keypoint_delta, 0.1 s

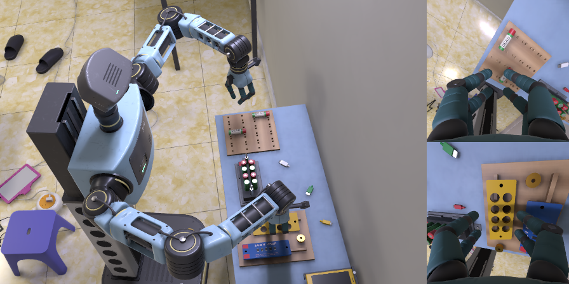R 72 1339 703, -1 97 23, 8 23 -97, 61, tips 19 -39 131, 19 39 131, -19 38 131, -19 -39 131. L -18 1260 1146, 0 100 -1, 62 -1 -79, 17, tips 19 17 131, 19 -17 131, -19 -17 130, -19 17 131. Base. Camera 1411, -7 80 60, 100 9 0

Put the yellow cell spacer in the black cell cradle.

R500503500500500495500498504t500501500i500498500m500498500r500502500 L500500500497500503503500496t500500500i500499500m500500500r500499500 B500500500
